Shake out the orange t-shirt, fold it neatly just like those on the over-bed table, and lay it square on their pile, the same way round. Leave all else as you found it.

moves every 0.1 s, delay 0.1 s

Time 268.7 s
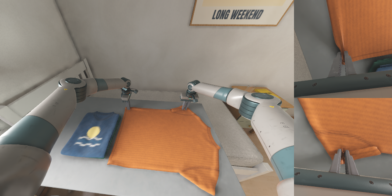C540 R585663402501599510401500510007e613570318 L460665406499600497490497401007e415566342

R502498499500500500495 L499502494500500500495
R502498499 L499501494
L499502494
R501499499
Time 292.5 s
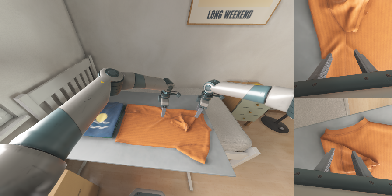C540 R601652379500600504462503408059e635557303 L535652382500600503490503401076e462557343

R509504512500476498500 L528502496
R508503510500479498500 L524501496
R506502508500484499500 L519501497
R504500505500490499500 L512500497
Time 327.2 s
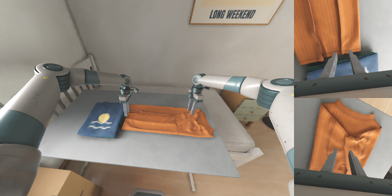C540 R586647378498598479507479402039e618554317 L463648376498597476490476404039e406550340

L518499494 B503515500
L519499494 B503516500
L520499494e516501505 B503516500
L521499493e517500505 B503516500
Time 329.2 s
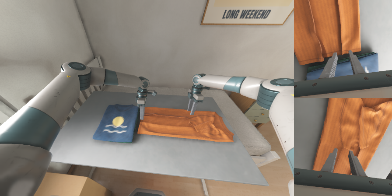C540 R586647378498598479507479402039e618554316 L493648368497597476490476404039e426550344

L506499498 B501504500
hold
L502499498 B500501500
hold
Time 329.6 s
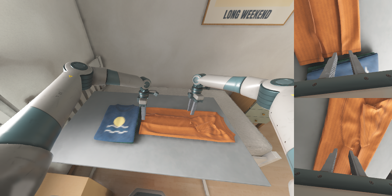C540 R586647378498598479507479402039e619554316 L495648367498597476490476404039e428550344

hold
L499499499
hold
hold
R492498501501496500500 L499499497501497500500
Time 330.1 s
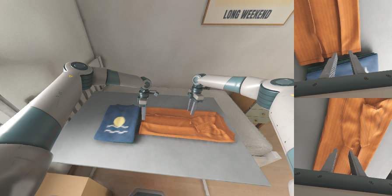C540 R586647378498598479507479402039e619554316 L495648367498597476490476404039e428550345

R484497503502492501500 L498499496502493501500
R471496506503486502500 L497499494504487502500
R462495508503481503500 L496499492505483502500
R455495510504478503500 L497499491506479503500
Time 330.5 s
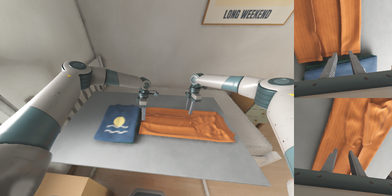C540 R580647380499598481519482404039e616554318 L495648366498598479501479402039e426548344

R452496511504477503500e471501516 L497500491506478503500
R450496511505476503500e468500517 L497500491505477503500
R450497511504476503500e466500516 L496500491505476502497e494489498
R450497511504476502500 L496500491505476502497
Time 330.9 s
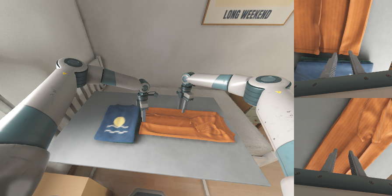C540 R565646383500599485544487411039e607554323 L494649363500599485525485404039e423545344

R449497510504476502497 L497500491504476502500
R449498510504477502500 L497500491503476502500
R450499509503477501500 L497500492503476501500
R450499509503478501500e457505515 L497500492502475501500
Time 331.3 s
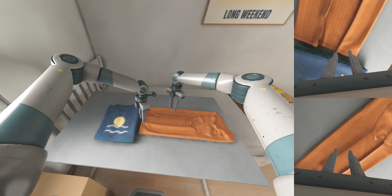C540 R549645387501599489565491425036e597554327 L493649361501599489549490414036e421541343

R450499509502478500500 L498500492502475500500
R450500508502478500500 L498501493502475500500e498495499
R451501508502479499497 L498501492501476500500e499494499
R451503507502479499497 L498502493501476500497
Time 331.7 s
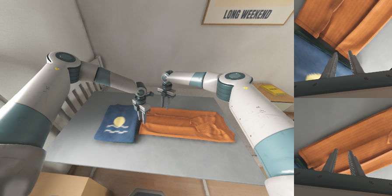C540 R534646390504600491581492442033e583556331 L492649359503600492571492430036e420539342

R451505507503480499500 L498503493501476500500
R451507507502480500500 L498504494501475500500
R451509506502481500500 L498504494501475499496
R452510506502481500500e446513502 L499505495501475499500e492506499
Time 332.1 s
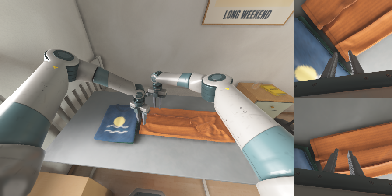C540 R519648393506600494592492461033e568559333 L492651357505600494587492451032e419538342

R451510506502481499497 L499505495501476499500e491514500
R452511505502482499500 L499506494501476499500e492514500
R453512505502483499500 L499506495501476499500e494511500
R460511504502485499500 L499505496501479499500e497507500
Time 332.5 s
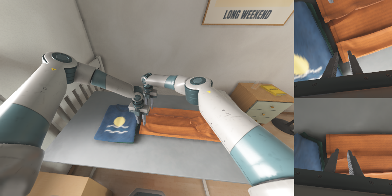C540 R504652395508600497597491479030e551563333 L492653356508600497597492475032e416541341

R468508503502488500500 L500504497501483499500
R481505501
hold
hold
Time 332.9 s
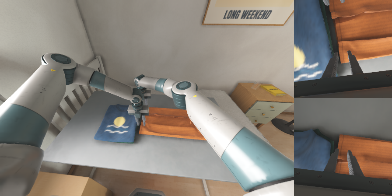C540 R496654396508600499599491489030e541566331 L491654356509600499599491489032e415541341

R500499498
hold
hold
hold
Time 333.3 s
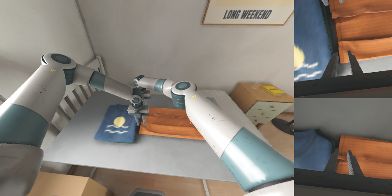C540 R495654396508600499599492490030e541566331 L491654356509600499599491490032e415541341

hold
hold
hold
R502498498 L502499499
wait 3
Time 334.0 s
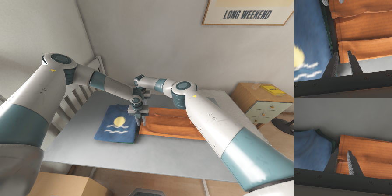C540 R495654396508600499599492490030e542566331 L492654356509600499599491490032e415541341

hold
R502502499500500499500 L501502498
R502506500 L501506498
R502512500 L501512498500499499500
R502516501500499499500 L501516498
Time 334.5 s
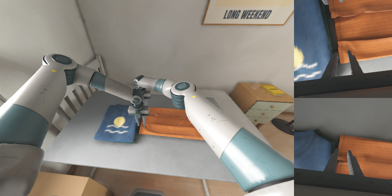C540 R496656396509600499599491490030e540567331 L492656355509600499599491490032e416542342

R501519501 L501519499
R501519500 L501520499500500499500
R501517499 L501517499
R501513498 L500514499
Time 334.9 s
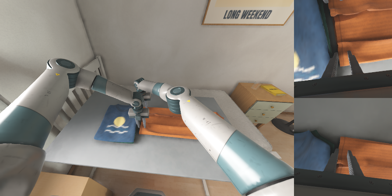C540 R496663397510600499599490490030e536572329 L492663355510599499599490490032e416547342

hold
R502503498 L500504499500500500497
hold
hold
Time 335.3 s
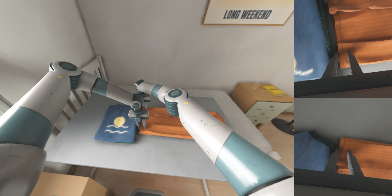C540 R496664397510600499599490490030e534574329 L492664355511599499599489490029e416549342

hold
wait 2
R501500498500500499500
L501500499500500499500
R501501498500500498500 L501501499500500498500
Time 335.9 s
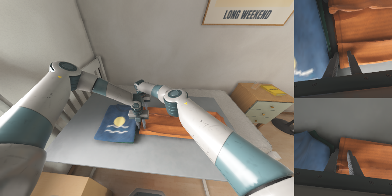C540 R496664397510599499599490490030e533574328 L492664355511599498599489490029e416549342

R502501497
R503501497500500498497 L502501498500500498497
R504501497500500498500 L503501498500500498500
R505501497500500497492 L504501498500500497495
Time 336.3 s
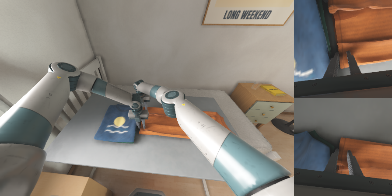C540 R496664398512599499599488490027e531575328 L492664355513599498599487490026e415550342

R505501497 L504501499500500497500
R505501496500500497496 L504501499500500497495
R506501496 L505501499500500497500
R507501496500501498495 L505500499500500497495
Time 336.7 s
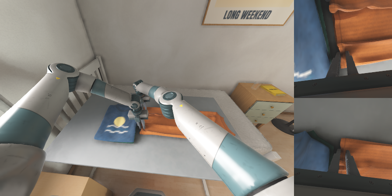C540 R497664398515599499598485490018e528576327 L493665355516599498598484490018e413551342

R507501496500500498500 L505500499
R507501497500500498496 L505500499500500498495
R506501497500500498500 L505500499
R506501496500500499496 L504501499500500499497
